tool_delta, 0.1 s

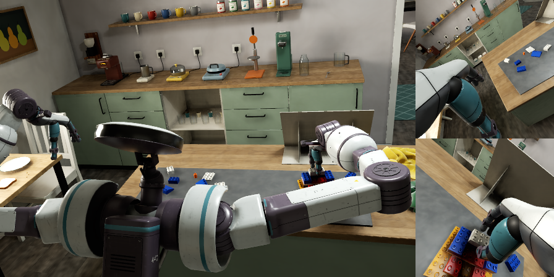R 369 872 1438, -1 100 1, 5 -1 100, 37, tips 21 29 153, 33 87 155, 9 86 154. L -625 567 1295, 0 100 0, -29 0 -96, 119, tips 21 14 152, 30 -130 154, 6 -130 154. Base. Camera 962, -5 42 90, 99 13 0

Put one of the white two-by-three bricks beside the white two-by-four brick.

R502501484500500500501t499500499i500499500m500501500 L500500500500500500500i500500500m500500500 B500500500
